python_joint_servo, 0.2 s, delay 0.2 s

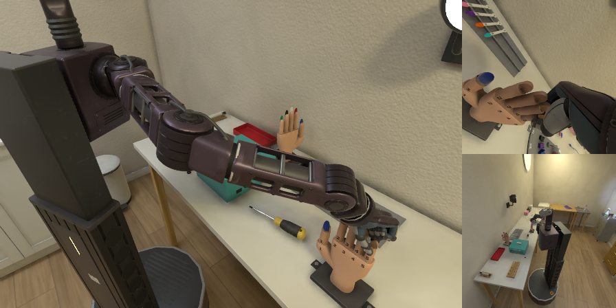R joints 96 125 -111 55 -67 36 125, 31 -763 180, -18 -28 -94, 85 -52 0, 2, tips 8 28 103, 13 48 105, 5 37 53, -8 36 48, -19 35 43. Torso joints 732. Base. Camera -392 -681 644, 73 40 -56, 46 -89 -4
arm.servo_j([1.673, 2.187, -1.942, 0.969, -1.164, 0.624, 2.176])
arm.gripper.move(0.002)
arm.move_thumb(0.008, 0.028, 0.103)
arm.move_index(0.013, 0.048, 0.105)
arm.move_middle(0.005, 0.037, 0.053)
arm.move_ring(-0.008, 0.036, 0.048)
arm.move_little(-0.019, 0.035, 0.043)
torso.move(0.732)
base.move(0.000, 0.000, 0.000)

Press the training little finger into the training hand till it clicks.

arm.servo_j([1.650, 2.196, -1.913, 0.990, -1.182, 0.642, 2.195])
arm.gripper.move(0.000)
arm.move_thumb(0.018, 0.066, 0.080)
arm.move_index(0.023, 0.009, 0.077)
arm.move_middle(0.005, 0.037, 0.054)
arm.move_little(-0.018, 0.034, 0.044)
